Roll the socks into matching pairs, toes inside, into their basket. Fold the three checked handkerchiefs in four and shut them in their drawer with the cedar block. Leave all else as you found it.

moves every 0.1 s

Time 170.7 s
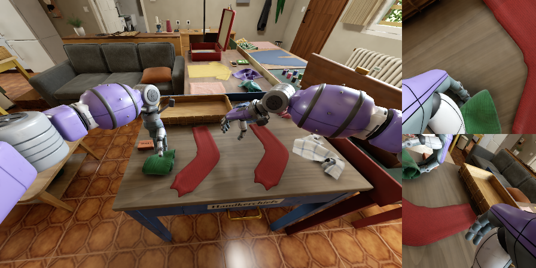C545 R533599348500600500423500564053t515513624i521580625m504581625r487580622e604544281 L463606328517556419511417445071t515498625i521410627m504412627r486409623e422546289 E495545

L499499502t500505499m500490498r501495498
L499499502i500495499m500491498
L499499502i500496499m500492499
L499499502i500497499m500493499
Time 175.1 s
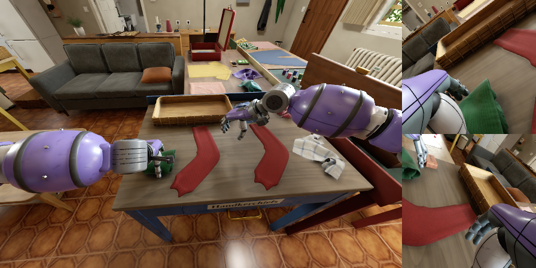C545 R533599347500600500423500564053t515513624i521580625m504581625r487580622e604544281 L461611321499600503514503401096t515511623i521395624m504395625r487395621e396545270 E495545

L500509500
L500506500
hold
hold
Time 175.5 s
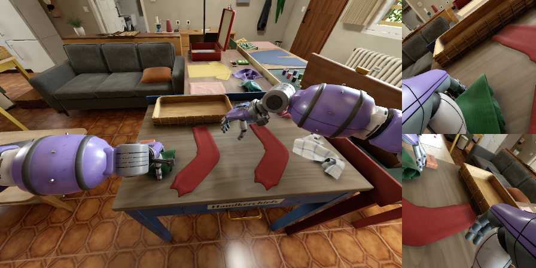C545 R533599347500600500423500564053t515513624i521580625m504581625r487580622e604544281 L461614322499600503514503401096t515511623i521395624m504395625r487395621e396547269 E495545

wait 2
Lt500492501i500509501m500506500r500506500
Lt500486501i500514501m500511500r500511500
Lt500485501i500514501m500512500r500513500
Lt500488500i500512500m500512500r500512500
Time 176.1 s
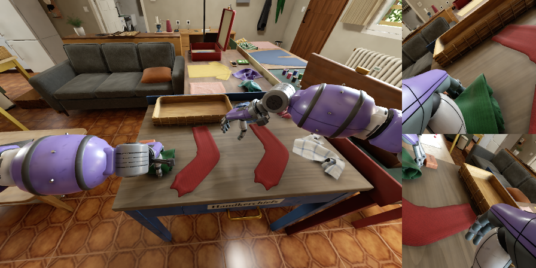C545 R533599347500600500423500564053t515513624i521580625m504581625r487580622e604544281 L461614322499600503514504401074t515497625i521409626m504406625r487407621e396547269 E495545

Lt500488500i500512500m500512500r500513500
L500500500501500500500t500488500i500511500m500512500r500512500
Lt500488500i500512500m500512500r500512500
Lt500490500i500512500m500512500r500512500
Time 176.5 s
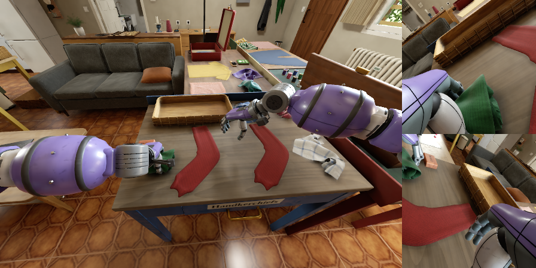C545 R533599347500600500423500564053t515513624i521580625m504581625r487580622e604544281 L461614322500600504514504401050t515486625i521422626m504419625r487420621e396547269 E495545

Lt500491500i500512500m500512500r500512500
Lt500491500i500506500m500512500r500511500
Lt500490500i500506500m500505500r500505500
Lt500496500m500505500r500504500
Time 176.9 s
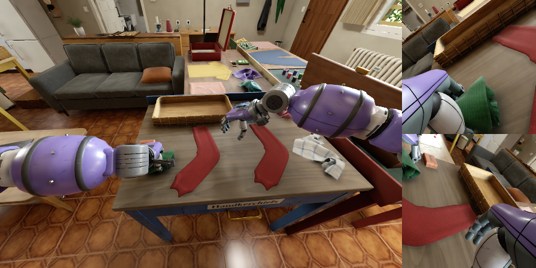C545 R533599347500600500423500564053t515513624i521580625m504581625r487580622e604544281 L461614322499600504514504401027t515475625i521433626m504432625r487433622e396547269 E495545

L500500500501500500500t500495500m500503500
Lt500495499i500504499r500507500
L500501499t501490497i500506498m500504499r500507500
Lt501487497i499508498m500505499r500506500
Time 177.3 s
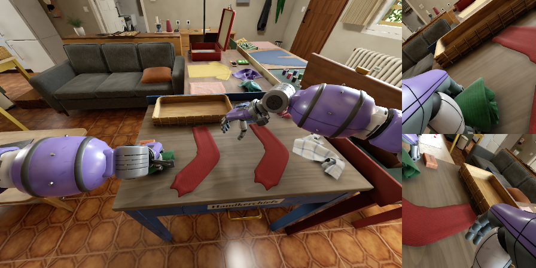C545 R533599347500600500423500564053t515513624i521580625m504581625r487580622e604544281 L461614321499600505514505401019t516470624i521437625m504435625r487439622e396547269 E495545

Lt500491498i499506499m500504499
Lt500493498
Li500504499r500503500
L500500500501500500500t500496499i500503499
Lt500498500i500502500m500501500
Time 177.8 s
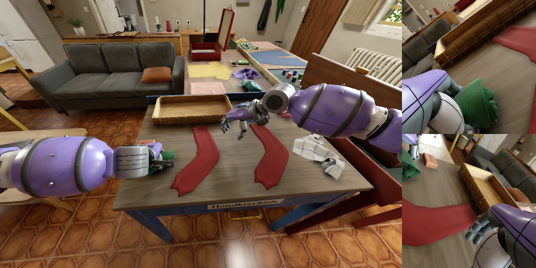C545 R533599347500600500423500564053t515513624i521580625m504581625r487580622e604544281 L461614321499600506514506401015t516468623i521438625m504437625r487441622e396547269 E495545

L500501500t500499500
Lt500499500i500501500
Lr501502499
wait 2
Lt499499500
L500501500501500500500
hold
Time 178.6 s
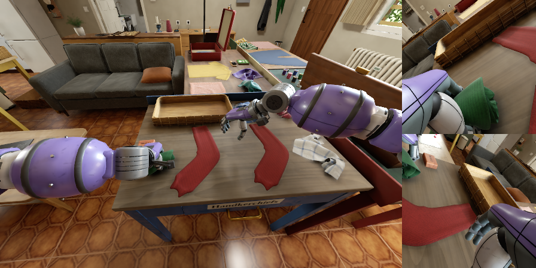C545 R533599347500600500423500564053t515513624i521580625m504581625r487580622e604544281 L461614322499600506514506401018t516471624i521438625m504438625r488442622e396547269 E495545

hold
L500500500
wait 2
L500496500
L500492501
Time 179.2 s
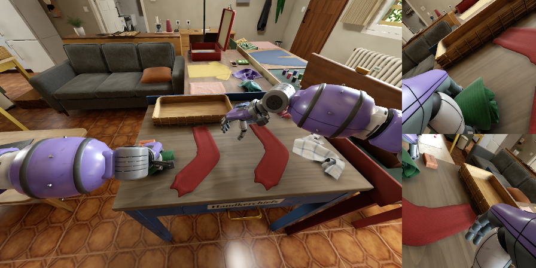C545 R533599347500600500423500564053t515513624i521580625m504581625r487580622e604544281 L461613321500600507514507401019t515472625i521438625m504438625r488442622e396547269 E495545

L500490502
L500489502
L501489501
L501488502e500492502
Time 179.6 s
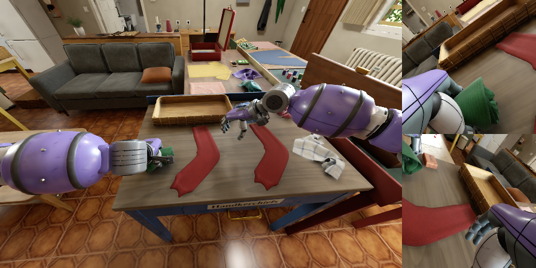C545 R533599347500600500423500564053t515513624i521580625m504581625r487580622e604544281 L461608322499600507514507401019t515472625i521438625m504438625r488443622e395545269 E495545

L502483506e502487505
L503478511
L503475513
L503475513
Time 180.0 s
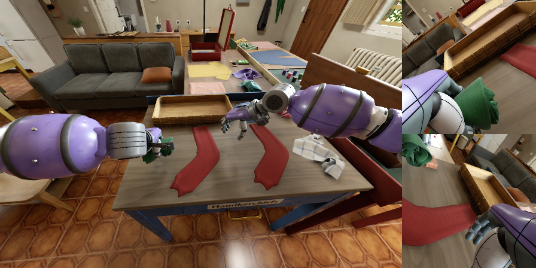C545 R533599347500600500423500564053t515513624i521580625m504581625r487580622e604544281 L462599327500600507514507401019t515472625i521438625m504438625r488443622e396540271 E495545

L504475514
L504477513
L502485508
hold
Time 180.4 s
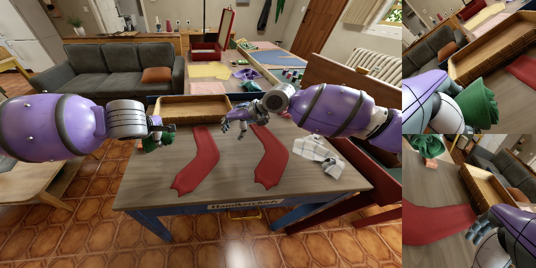C545 R533599347500600500423500564053t515513624i521580625m504581625r487580622e604544281 L464591331499600507514507401019t515472625i521438625m504438625r488443622e398536273 E495545

hold
hold
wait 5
B500498500
B501496500
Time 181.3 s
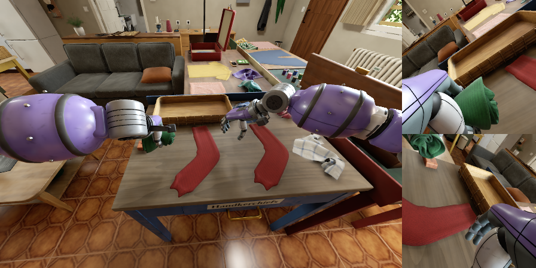C545 R533599347500600500423500564053t515513624i521580625m504581625r487580622e604544281 L464591331500600507514507401019t515472625i521438625m504438625r488443622e398536273 E495545

B502495500
B502494500
B502493500
B502492500
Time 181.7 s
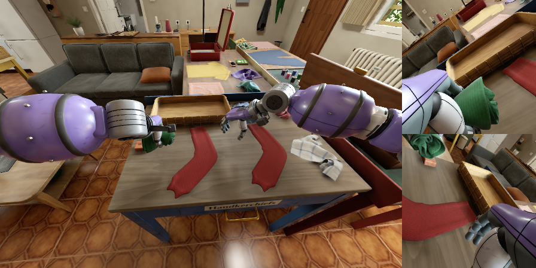C545 R533599347500600500423500564053t515513624i521580625m504581625r487580622e604544281 L464591331500600507514507401019t515472625i521438625m504438625r488443622e397536273 E495545

B502491500
B503490501
B503490501
B503490500
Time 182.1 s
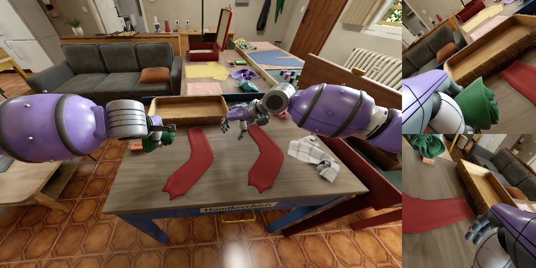C545 R533599347500600500423500564053t515513624i521580625m504581625r487580622e604544281 L464591331499600507514507401019t515472625i521438625m504438625r488443622e397536273 E495545

B503490500
B503490500
B502491500
B502492500
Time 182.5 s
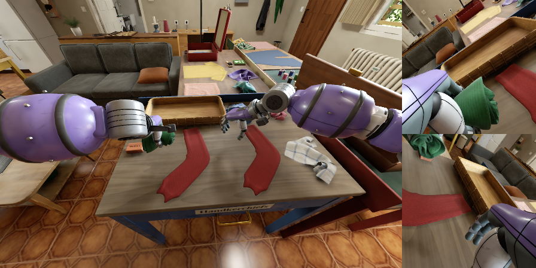C545 R533599347500600500423500564053t515513624i521580625m504581625r487580622e604544281 L464591331499600507514507401019t515472625i521438625m504438625r488443622e397536273 E495545

B502493500
B502494500
B502495500
B501496500
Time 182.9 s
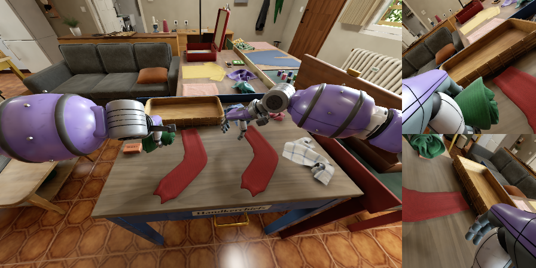C545 R533599347500600500423500564053t515513624i521580625m504581625r487580622e604544281 L464591331499600507514507401019t515472625i521438625m504438625r488443622e397536273 E495545

hold
hold
B500499500
B501498500
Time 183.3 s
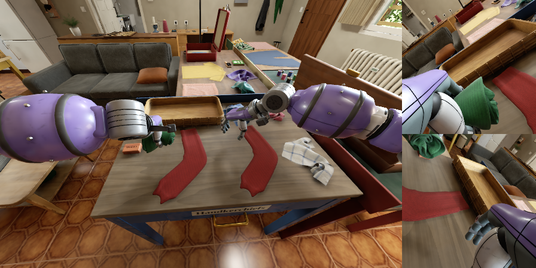C545 R533599348500600500423500564053t515513624i521580625m504581625r487580622e604544281 L464591331500600507514507401019t515472625i521438625m504438625r488443622e398536273 E495545

B501496500
B502495500
B502494500
B502492501
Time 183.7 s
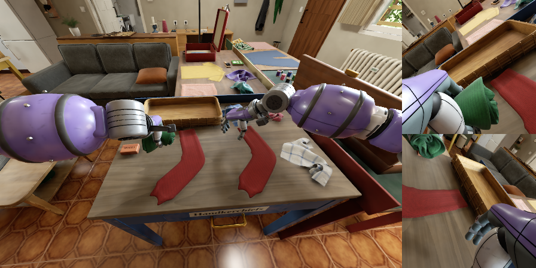C545 R533599347500600500423500564053t515513624i521580625m504581625r487580622e604544281 L464591331500600507514507401019t515472625i521438625m504438625r488443622e397536273 E495545

B502491501
B503491500
B503491500
B503490500
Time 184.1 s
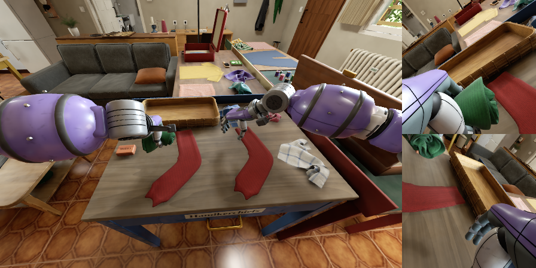C545 R533599347500600500423500564053t515513624i521580625m504581625r487580622e604544281 L464591331500600507514507401019t515472625i521438625m504438625r488443622e397536273 E495545

B503490500
B503490500
B502491500
B502491500
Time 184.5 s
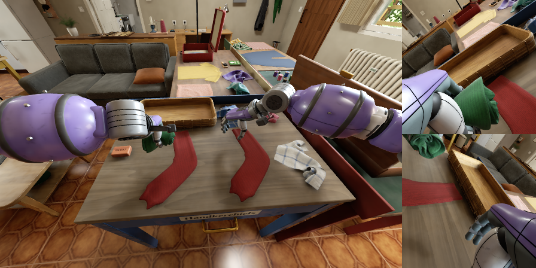C545 R533599347500600500423500564053t515513624i521580625m504581625r487580622e604544281 L464591331499600507514507401019t515472625i521438625m504438625r488443622e398536273 E495545

B502492500
B502493500
B502495500
B501496500
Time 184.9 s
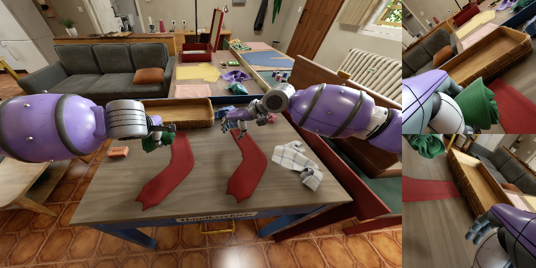C545 R533599347500600500423500564053t515513624i521580625m504581625r487580622e604544281 L464591331499600507514507401019t515472625i521438625m504438625r488443622e397536273 E495545

B501497500
hold
B500499500
B501497500
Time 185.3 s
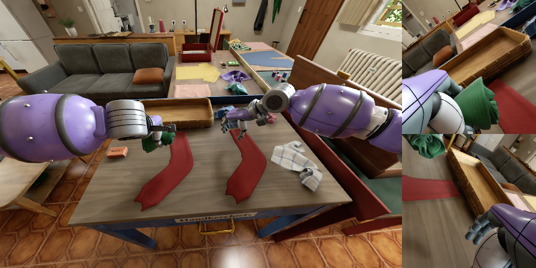C545 R533599347500600500423500564053t515513624i521580625m504581625r487580622e604544281 L464591331500600507514507401019t515472625i521438625m504438625r488443622e398536273 E495545

B502494501
B502492501
B502492500
B502493500
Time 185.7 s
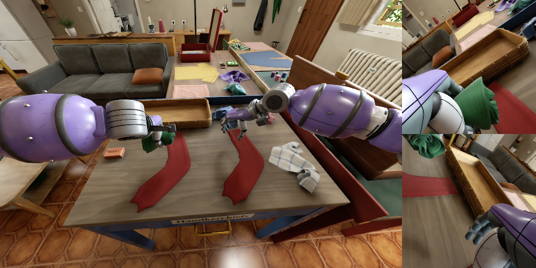C545 R533599347500600500423500564053t515513624i521580625m504581625r487580622e604544281 L464591331499600507514507401019t515472625i521438625m504438625r488443622e397536273 E495545

hold
hold
hold
hold
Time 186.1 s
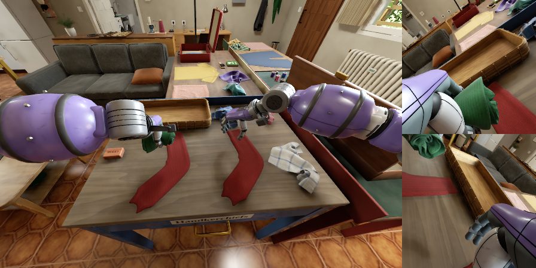C545 R533599348500600500423500564053t515513624i521580625m504581625r487580622e604544281 L464591331500600507514507401019t515472625i521438625m504438625r488443622e398536273 E495545

hold
L493500516501500500500
L486499532
L483499539502501500500
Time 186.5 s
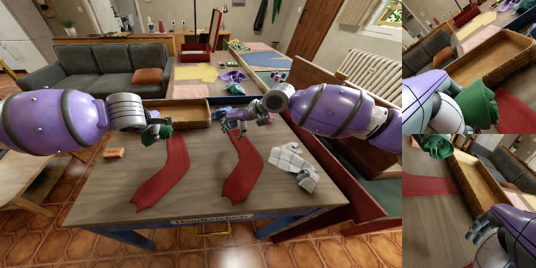C545 R533599347500600500423500564053t515513624i521580625m504581625r487580622e604544281 L460591340499600508514508401019t515472625i521438625m504438625r488443622e398536273 E495545

L484499539e504498504
L483499539502501501500e506497506
L483498538503500501500e507498507
L483498539503500500500e508501507
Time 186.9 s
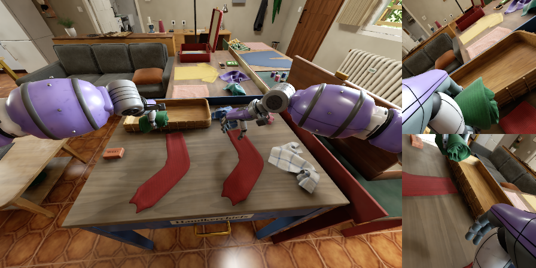C545 R533599347500600500423500564053t515513624i521580625m504581625r487580622e604544281 L453590357499599511513511401019t515472625i521438625m504438625r488443622e400535276 E495545

L484499539503501500500e510501509
L483499539e512500510
L484499539502500501500e515501512
L486501536503501501500e515503511
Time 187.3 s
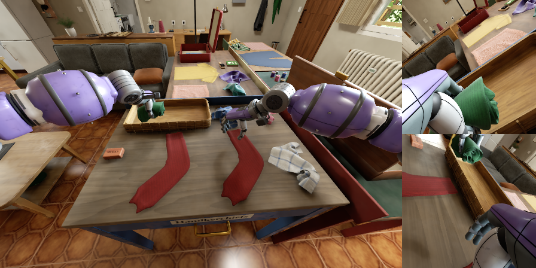C545 R533598347500600500423500564053t515513624i521580625m504581625r487580622e604544281 L446590373498599513512513402019t515472625i521438625m504438625r488443622e406535280 E495545

L486506533e517506512
L487507531502501500500e518506511
L488508531503502500500e520507512
L488508532
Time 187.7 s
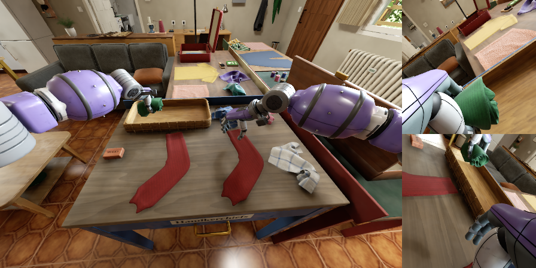C545 R533599347500600500423500564053t515513624i521580625m504581625r487580622e604544281 L440593387498599516509516402019t515472625i521438625m504438625r488443622e414538286 E495545

L489508530502501500500
L493511519502501500500
L497514507
L499515502
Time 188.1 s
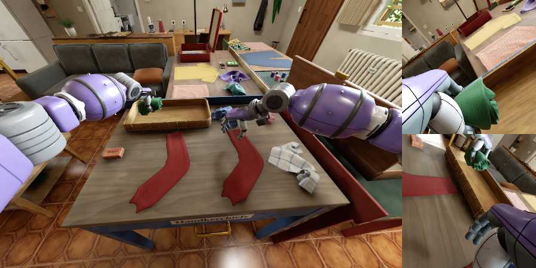C545 R533598347500600500423500564053t515513624i521580625m504581625r487580622e604544281 L437598394499599517508517402019t515472625i521438625m504438625r488443622e423542290 E495545

L501515501
L501516502
L500515501
L500509501
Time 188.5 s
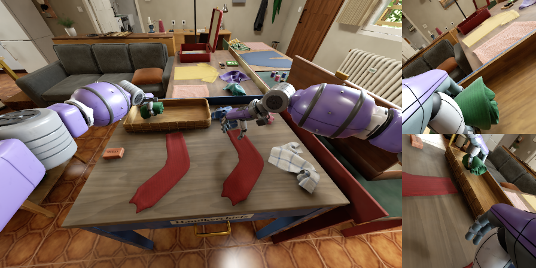C545 R533598347500600500423500564053t515513624i521580625m504581625r487580622e604544281 L437604394499598517509517402019t515472625i521438625m504438625r488443622e426546290 E495545

hold
hold
hold
hold
L500500499
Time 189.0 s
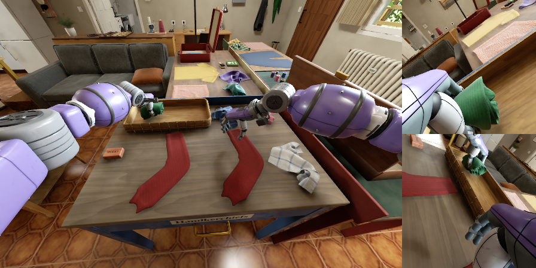C545 R533598347500600500423500564053t515513624i521580625m504581625r487580622e604544281 L438605395499598517509517402019t515472625i521438625m504438625r488443622e426546290 E495545

L500503498499500500500
L500506497498500500500
L501508496498500500500
L501507496498500500500
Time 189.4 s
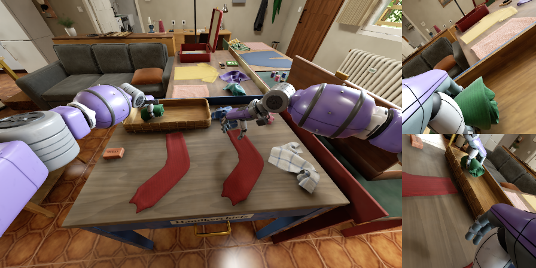C545 R533598347500600500423500564053t515513624i521580625m504581625r487580622e604544281 L438607393499599515509515402019t515472625i521438625m504438625r488443622e426547290 E495545

L500507496497500500500
L500507496
L500507496498500500500
L500507496498500500500
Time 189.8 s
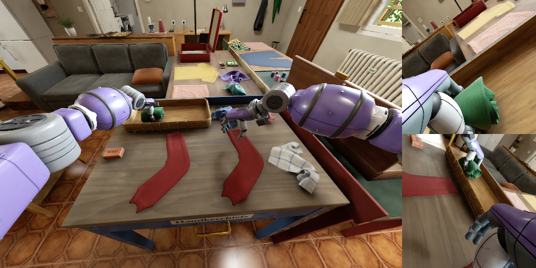C545 R533598347500600500423500564053t515513624i521580625m504581625r487580622e604544281 L438610391499599512509512401019t515472625i521438625m504438625r488443622e426548290 E495545

hold
L500501499499500500500
L500500500
hold
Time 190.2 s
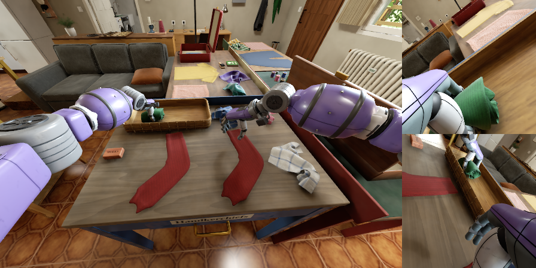C545 R533598347500600500423500564053t515513624i521580625m504581625r487580622e604544281 L438611391499599510509510401019t515472625i521438625m504438625r488443621e427549290 E495545

hold
Li500501500m500499500
Lt500506501i500492502m500491502r499491502
Lt500522501i501476502m500480502r499477503
Lt500531500i500467500m500468501r500465501
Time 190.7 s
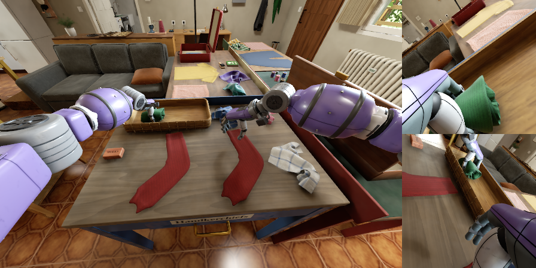C545 R533598347500600500423500564053t515513624i521580625m504581625r487580622e604544281 L438611391499599510509510401034t515478626i521429627m504429627r487434624e427549290 E495545

Lt500527499i500473498m500475499
Lt500520498m500483498
Lt500509498r500490498
Lt500502499
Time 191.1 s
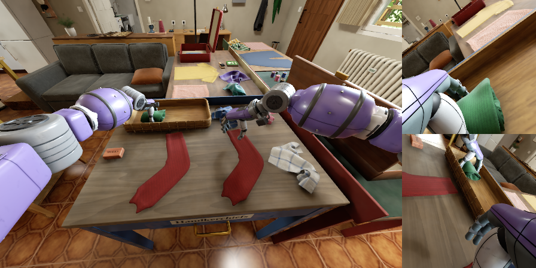C545 R533598347500600500423500564053t515513624i521580625m504581625r487580622e604544281 L438611391499599510509510401090t515507624i521402625m504402625r487404622e427549290 E495545

Lt500498500i500499500
hold
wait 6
L500499500
hold
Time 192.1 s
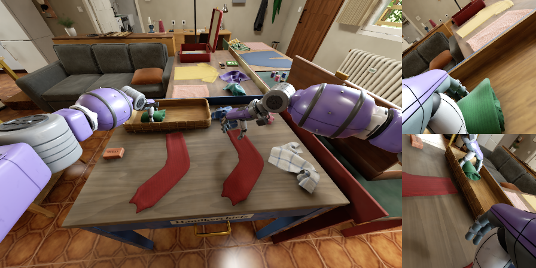C545 R533598347500600500423500564053t515513624i521580625m504581625r487580622e604544281 L438611391499599510509510401088t515505624i521401626m504402625r487401622e427549290 E495545

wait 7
L500499500
L500498500
L500493500
L500488500
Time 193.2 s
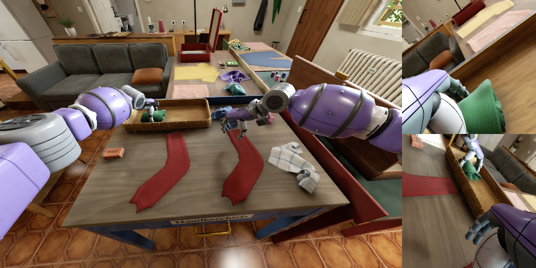C545 R533598347500600500423500564053t515513624i521580625m504581625r487580622e604544281 L438610391499599510509510401088t515505624i521401626m504402625r487401622e426548290 E495545

L500484500
L500484500
L500485500e495489499
L500485499e495488500
